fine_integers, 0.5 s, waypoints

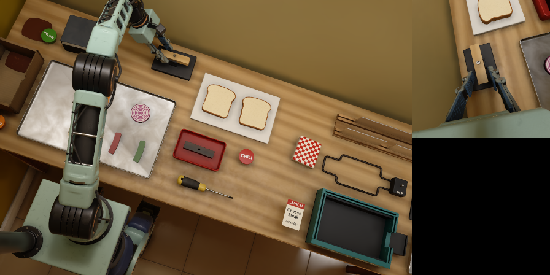R 656 -29 72, 1 -47 -88, -100 -2 0, 40. Base. Camera 42 -223 1327, 27 -3 -96, 29 -95 11
65591,-2932,7180,19661,-19267,4915,4009,0,0,0

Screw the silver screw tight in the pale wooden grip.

65472,-3465,11061,21583,-18078,3860,2805,2,-6,0
